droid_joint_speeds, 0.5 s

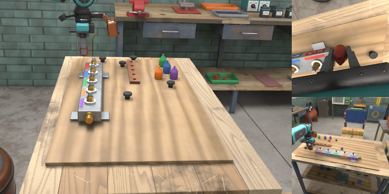R joints -15 -3 104 0 78 11, 605 151 96, 0 1 -100, -7 100 1, 31. Camera 788 -1309 525, 5 92 -40, 100 -4 5

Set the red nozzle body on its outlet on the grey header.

[0.25, 0.08, -0.15, 0.00, 0.08, -0.25, 0.78]
